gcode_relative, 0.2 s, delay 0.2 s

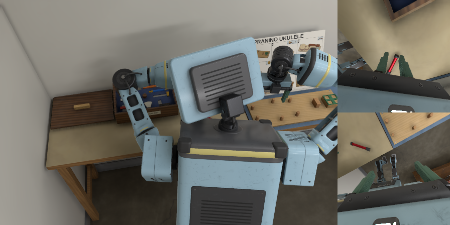R 322 -174 272, 0 0 -100, 0 -100 0, 110. L 418 111 99, 0 1 -100, 92 -39 0, 29. Base. Camera -486 137 1183, 62 7 -79, 8 -100 -3

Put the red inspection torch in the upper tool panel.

T2 G91 G1 X-6.4 Y-24.9 Z-19.9 A-0.1 B-0.1 C-2.6 S29.4
